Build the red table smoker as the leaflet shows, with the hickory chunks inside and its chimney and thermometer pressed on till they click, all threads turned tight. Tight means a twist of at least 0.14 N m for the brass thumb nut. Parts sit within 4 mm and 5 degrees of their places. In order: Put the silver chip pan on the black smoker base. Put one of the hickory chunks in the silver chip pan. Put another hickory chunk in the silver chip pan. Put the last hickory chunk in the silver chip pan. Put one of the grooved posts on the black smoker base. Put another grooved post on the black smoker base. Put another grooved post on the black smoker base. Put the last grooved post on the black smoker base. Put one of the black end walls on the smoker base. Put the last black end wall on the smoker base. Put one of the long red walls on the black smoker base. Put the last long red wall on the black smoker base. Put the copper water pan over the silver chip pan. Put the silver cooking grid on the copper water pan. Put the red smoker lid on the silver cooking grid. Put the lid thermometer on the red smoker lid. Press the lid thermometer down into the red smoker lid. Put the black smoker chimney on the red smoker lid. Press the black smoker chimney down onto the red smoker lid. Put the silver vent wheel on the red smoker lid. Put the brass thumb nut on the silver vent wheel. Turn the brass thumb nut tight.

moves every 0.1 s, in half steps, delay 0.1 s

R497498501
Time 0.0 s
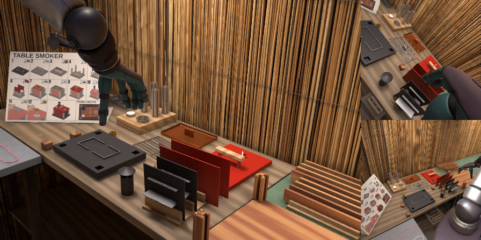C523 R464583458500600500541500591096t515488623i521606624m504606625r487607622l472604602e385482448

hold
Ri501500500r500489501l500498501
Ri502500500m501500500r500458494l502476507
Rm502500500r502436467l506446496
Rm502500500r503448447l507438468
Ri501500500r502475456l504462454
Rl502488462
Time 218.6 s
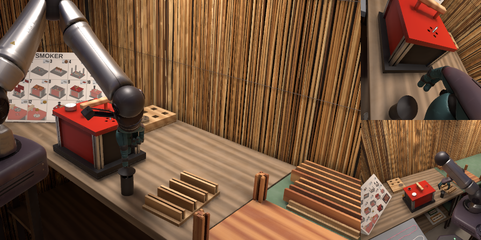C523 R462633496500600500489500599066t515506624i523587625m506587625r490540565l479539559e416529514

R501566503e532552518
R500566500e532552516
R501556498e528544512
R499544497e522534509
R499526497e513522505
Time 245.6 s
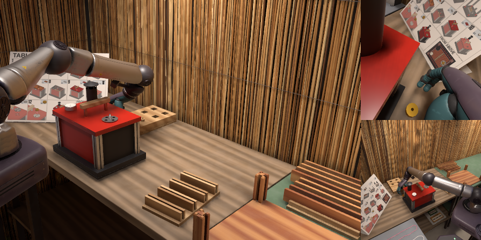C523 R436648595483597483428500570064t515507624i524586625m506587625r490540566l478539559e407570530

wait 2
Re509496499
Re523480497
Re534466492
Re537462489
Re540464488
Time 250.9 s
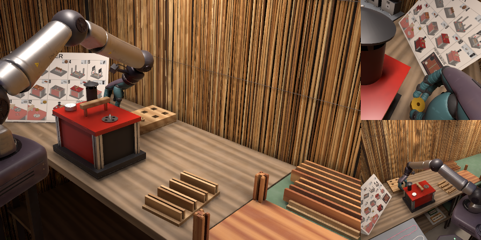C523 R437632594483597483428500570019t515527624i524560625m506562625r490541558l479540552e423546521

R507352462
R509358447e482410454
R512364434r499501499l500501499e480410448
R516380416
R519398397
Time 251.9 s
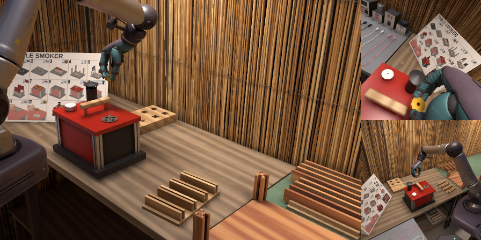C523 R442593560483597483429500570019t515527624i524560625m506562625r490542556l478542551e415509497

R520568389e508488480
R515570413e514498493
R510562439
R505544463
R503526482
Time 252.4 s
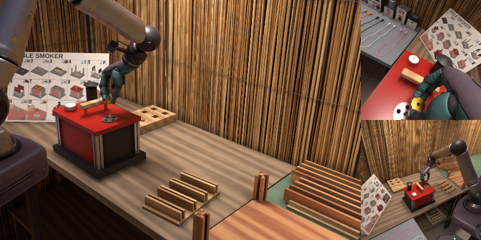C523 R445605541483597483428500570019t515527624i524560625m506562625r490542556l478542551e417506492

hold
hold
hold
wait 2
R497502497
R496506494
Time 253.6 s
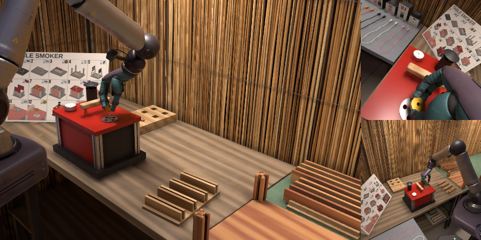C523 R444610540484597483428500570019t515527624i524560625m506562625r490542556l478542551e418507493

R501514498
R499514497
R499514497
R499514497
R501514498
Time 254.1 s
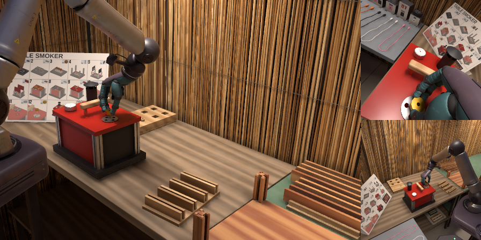C523 R444613540484597483428500570019t515527624i524560625m506562625r490542556l478542551e418508494

R501514498
R501512498
hold
hold
R499498497
hold
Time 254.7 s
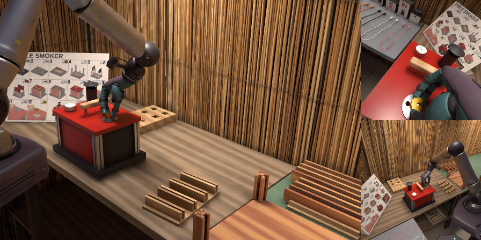C523 R444616540484597483428500570019t515527624i524560625m506562625r490542556l478542551e419509495

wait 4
Rt501507498i500497499m500497499
Rt501500500i500499500m500499500
Rt500498500i500502500m500502500
Rt500496500i500505500m500504500
Rt500492500i500513500m500511500r500499502l500499501
Rm500510500r501497503l501497503
Rt500498500r500499506l500499504
Ri500502500m500502500r500499504l500499503
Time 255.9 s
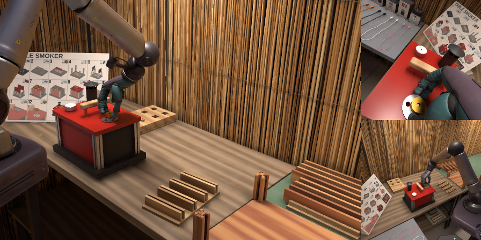C523 R444616540484597483428500570037t516519625i524571625m506571625r490541558l478541552e419509495

Rr500500503l500501504
Rr500500502l501499504
R499498497506500496500r500500502l501499504
R500498496514500486500r500500502
R498498495524500480500r500500502
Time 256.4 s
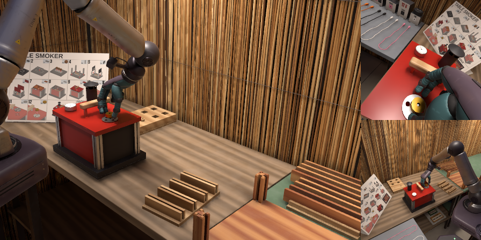C523 R444616540484597483428500570038t516520624i524573625m506574625r490540563l479539558e419509495

R495498491528500475500r500500502
R497498492524500478500
R498498495517500485500
R499500497
R501500498503500497500
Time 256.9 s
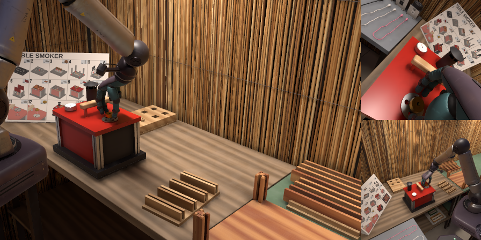C523 R444615539499600498428500570038t516520624i524573625m506574625r490540566l479539559e415503488

hold
hold
Rt499505500i500495500m500495500
hold
Rt500505500i500495500m500495500
Rt500505500i500495500m500495500
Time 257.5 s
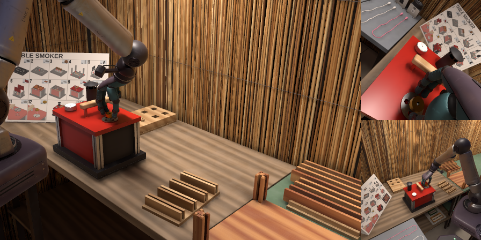C523 R445616539500600500428500570031t515523624i524570625m506570626r490540566l479539559e415502487

Rt500504500i500495500m500495500
Rt500501500i500495500m500495500
Rt500499500i500495500m500494500
Ri500495500m500499500
hold
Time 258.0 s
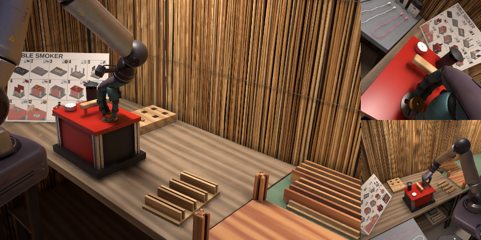C523 R445616539500600500428500570023t515526625i524563626m506564626r490540566l479539559e415502487

Rt500508498i499498499m500497498
Rt501513497i499497498m500494497r500500497l500500498
Rt501511497m500495498l501500497
R499498497500508500500t501511498i499496499r500500497
R498498499500544500500i499495499m500495498r500500497l501501497
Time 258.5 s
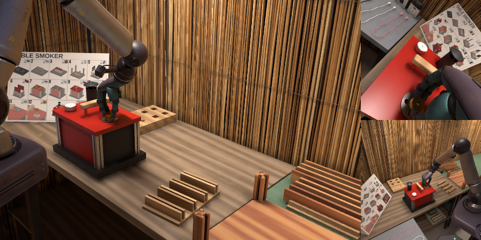C523 R445616539500600500429500570020t515527624i524562625m506563625r490540563l479539557e415503487

R500498500500586500500r500500497
R500498500500618500500l500500498e447462450
R501498498501634498500r500500497l500500498
R501500498501640498500t501512497m499494498l500500498
R502500496501640498500t502514496i499495498m499493498r500501498l500501498
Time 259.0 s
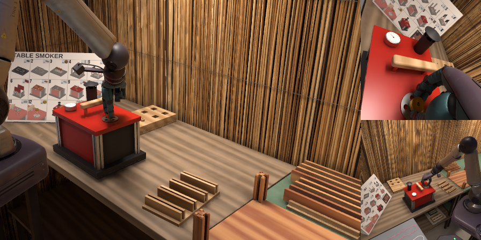C523 R445616540500600500485500599020t514527625i524561625m507563625r490540559l479540554e408497481

R502500494500632500500t502516496r500501498l500501498
R501500492500622500500
R501500492500616500500m500493497r499501499l500501499e412504518
R500500494500622500500t502515496i499494498e411514532
R500498496500632500500
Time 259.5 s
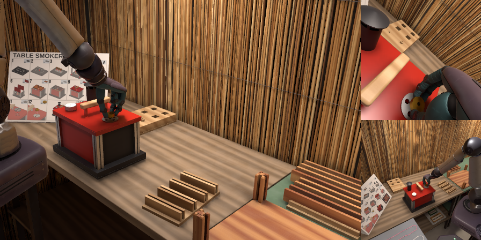C523 R445616540500600500567500574019t515528624i524561625m506563625r490541557l478541551e395494476

R500498496498638499500t502514496r500502499e442528552
R500500494498642499500
R498500495498642499500e488538571
R495500496500626500500e519534564
R495500496500584500500
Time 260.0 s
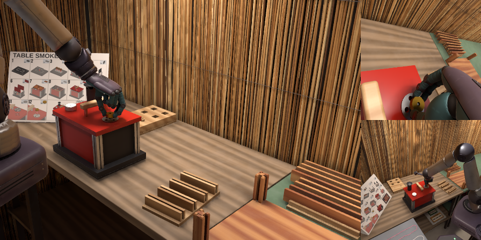C523 R445616539500600500599500487019t515528624i524561625m507563625r490543556l478541551e385499487

hold
Rt502512497i499495499
Rt502509498i499496499m499494498
R501500498500502500500
Rt501511497i499494498
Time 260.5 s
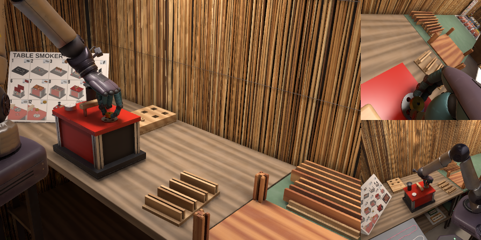C523 R445616539500600500592500461020t516528624i524562625m506563625r490543556l478541551e388502492

Rt501513497m500493497
Rt501511497
Rt500505499i499498499m500497499
Rt500499500i500501500m500501500
Rt500497500i500503500m500503500
R502498496t500495500i500505500m500505500
Rt500491500i500511500m500510500r500500503l500499502
Rt500495500m500508500r500499504l501498505
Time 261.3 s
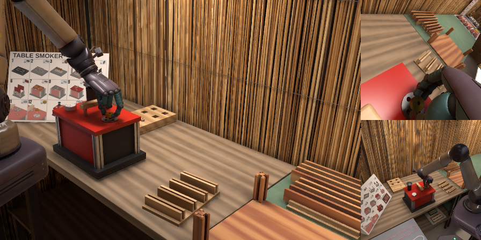C523 R445616539500600500592500460025t515525624i524565625m506566625r490543556l478541551e388502492

Ri500506500m500505500r500498507
Rm500501500l500499503
Rr500500503l500500502
R501500498500498500500i499499500r500500502l500500502
R501500498500466500500r500500502
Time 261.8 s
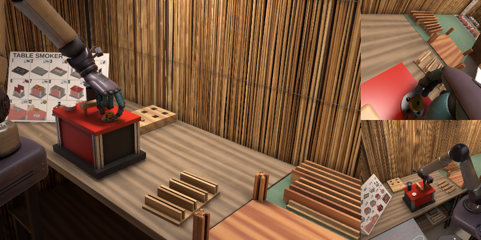C523 R445616539500600500592500460039t515520624i524574625m506574625r490541563l478539556e388502492

R503500499500422500500l500500502
R501498498500388500500r500500502
R499498497500370500500r500499501l501500501
R496498498500362500500l501500501e518468436
R496500498499360502500
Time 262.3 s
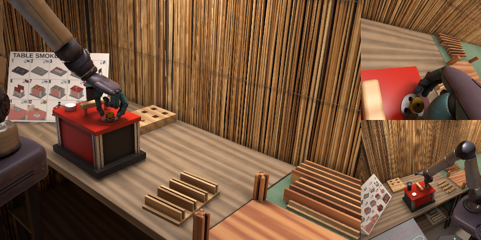C523 R445616540501600500600499510038t515520624i523573625m506574625r490541566l478539559e390497484

R495500496499360502500
R496500494500360500500e530496491
R496498494502360501500
R496498494502360501500
R499498493501360503500
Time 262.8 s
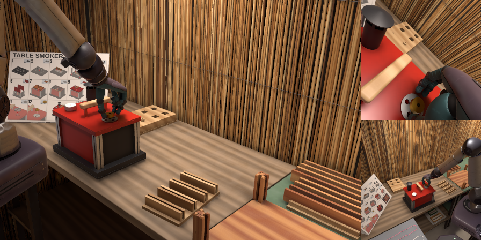C523 R445616540501600500548500588038t515520624i523573625m506574625r490540566l479539560e395494478

R499498493499360502500
R501500492499360502500e563542563
R501500492499360502500e561548567
R501500492499360502500e557552567
R501498492499360502500e554554564
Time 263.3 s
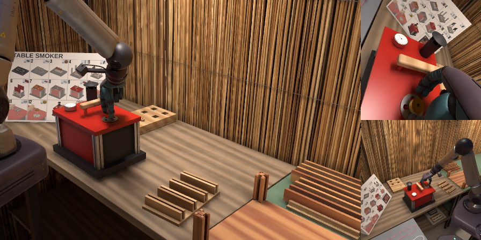C523 R444616540501600500454501589038t515520624i523573625m506574625r490540566l479539560e407500487

R503500493499362502500e544556560
R504500495499362502500e534556558
R504500495499362502500
R502498496499364502500
R502498496499396502500e502534538
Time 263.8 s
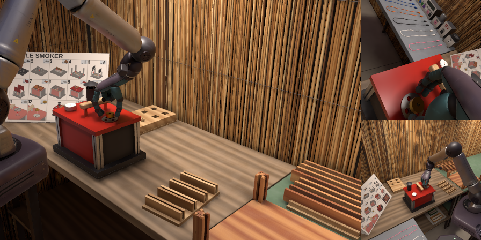C523 R444616539501600500401500512038t515520624i523573625m506574625r490540566l479539560e416511499

hold
R501498498500474500500
hold
R501500498
hold
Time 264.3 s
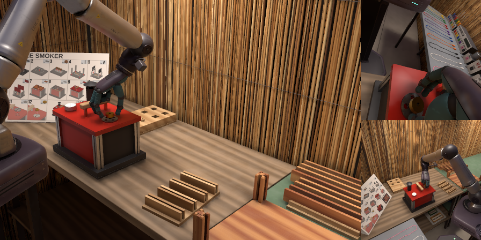C523 R444616539500600500406500467038t515520624i523573625m506574625r490540566l479539560e416515503

Rt500505500i500496500m500495500
hold
Ri500496500m500495500
Rt500504500i500496500m500495500
Rt500504500i500496500m500495500
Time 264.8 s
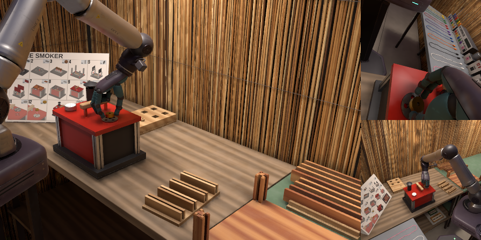C523 R444616539500600500406500467029t515524624i523569625m506568625r490540566l479539560e416515503

Ri500496500m500495500
Rt499499500i500496500m500495500
Ri500496500m500494500
Ri500495500m500500499
Ri500495500m500501499
Ri500495500
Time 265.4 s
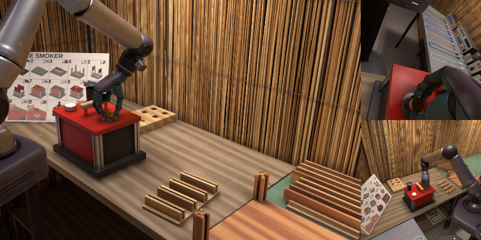C523 R444616539500600500406500467023t515524625i523562625m506562626r490540566l479539560e416515503

Rt500506499i500499499m500496499
Rt501509499i500498499m500494499r500500498l500500498
Rr500500497
R501498498500518500500t501508498i499496498l501500497
R501500498500558500500t500509498i499495498m500494498r500500497
R501500498500600500500t500510497r500500497l501501497e502472470
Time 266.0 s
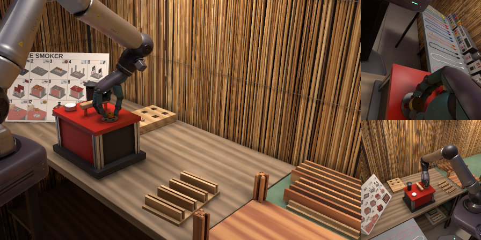C523 R444616539500600500405500468020t515526625i524561625m506562626r490540563l479539558e416515503

R501498498500628500500
R500498500500638500500t501510498r500500497l500500498
R501498498500642500500m499493498l500500498e469450444
R503498499500644500500t502512497i499495498m499493497r500501497l500500498
R503498499502644501500t502510498i499496499l500501498
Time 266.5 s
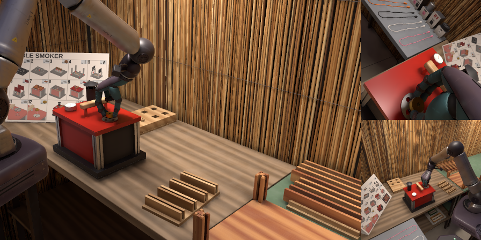C523 R444616540500600500412500547020t515526624i524561625m507562626r490540559l479540554e414507495

R503498499502644501500m500494498l500501498e442450437
R502500496500644500500t501510498r499501499
R502500496500644500500t500512497i499495499m500494498l500501499
R502500494500644500500t501513496m500493497r500501499
R502500494501644498500t501515496i499495498r500501499
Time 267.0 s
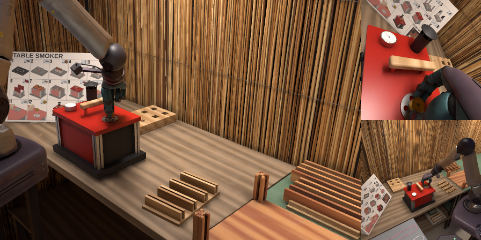C523 R445616540500600500493500600020t515526624i524560625m506561625r490541557l478541551e402497483

R500500494498644499500m499492497
R500500494498644499500r500502499
R500498494498644499500
R500498494498644499500e460518540
R498498495498644499500
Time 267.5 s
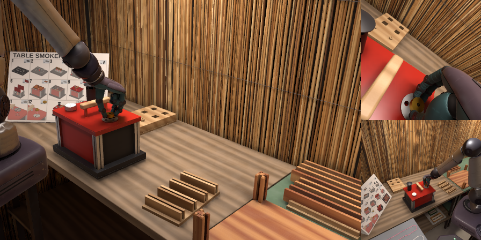C523 R445616540499600500580500559019t515526624i524560625m506561625r490543556l478542551e392494478

R496500494498644499500
R496500494498644499500
R493500495500626500500e518542570
R495500496499586502500e524528547
hold
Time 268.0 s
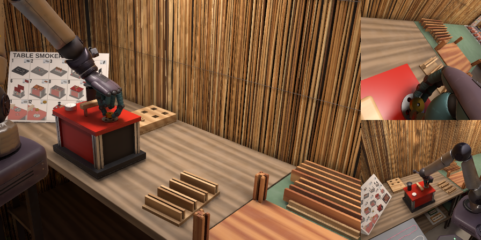C523 R445616539500600500594500465019t515526624i524560625m506561625r490543556l478542551e389501491

hold
Rt501512497
Rt500509498i499497499m500494497
hold
Rt500504499i500499500m500498499
Rt500499500i501500500m500500501
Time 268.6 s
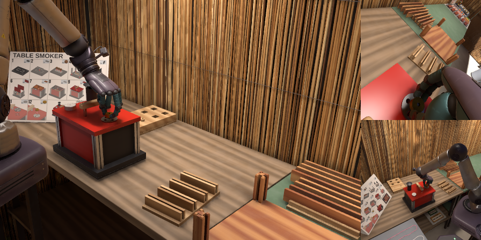C523 R445616539500600500585500448020t515526624i524561625m506562625r490543556l478542551e392503494

Rt500497500i500502500m500502500
Rt500495500i500504500m500504500
Rt500491500i500512500m500512499r500498504l500499501
Rt500496500i500513500m500513499r500499503l501498505
Rt500499500i500508500m500507500r500498507l500499504
Ri500502500m500501500r500499504l500499503
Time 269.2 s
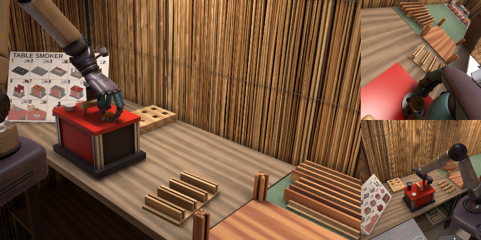C523 R445616539500600500585500448040t515519624i524574625m506575625r490542559l479540554e392503494

Ri500499500r500500504l500500502
R502498496500498500500r500500502
R501498498501464498500r500500502l500500502
R503498499501420498500r500500502
R501498498500382500500r500500502l500500502
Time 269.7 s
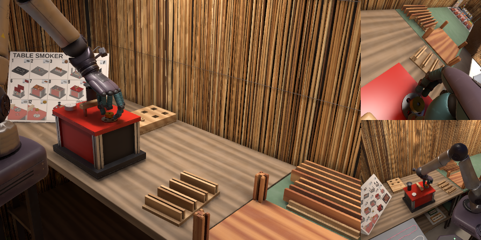C523 R445616539500600500590500456039t515520624i524574625m506574625r490541564l478540557e391502493

R501498498500364500500r500499501
R499498497500358500500r500499501e513464427
R496500498500358500500l501499501
R494500498500370500500
R493502495499388502500e482498492
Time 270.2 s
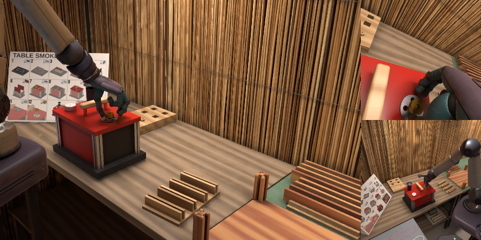C523 R446616540501600500589500545039t515520624i524574625m506574625r490540566l479539559e393495479

R494500493499402502500e473506513
R494500493499402502500e494508519
R497496497502388501500
R501496498502374501500
R502496496502362501500
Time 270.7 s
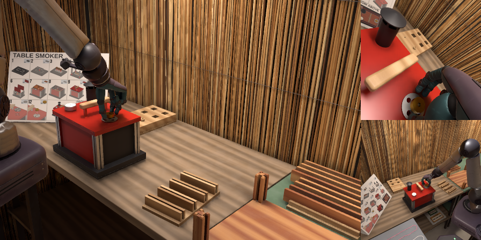C523 R444616540500600499534501594039t515520624i524574625m506574625r490540566l479539559e393495480

R500498494502358501500
R499498491501356503500e568544565
R501500492501356503500e565552568
R500500494499356502500e559556568
R500500494499356502500
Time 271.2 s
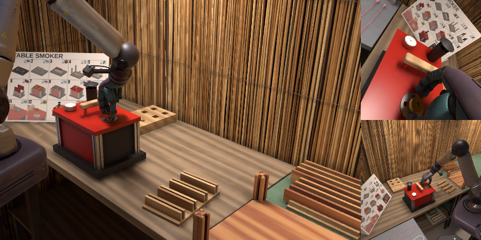C523 R444616540501600500440500580039t515520624i524574625m506574625r490540566l479539559e405502491

R502498494499356502500
R502498496499356502500e530556558
R502498496499356502500
R501500498499378502500
R501500498499420502500
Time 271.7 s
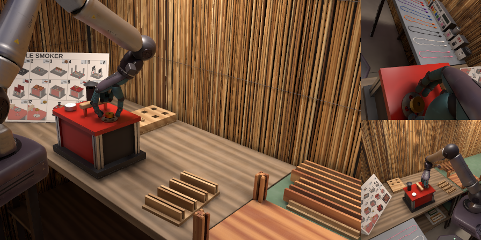C523 R444616539500600500400501492039t515520624i524574625m506574625r490540566l479539559e413513502

hold
R501498498
hold
hold
Rt500504500i500496500m500496500
Rm500495500
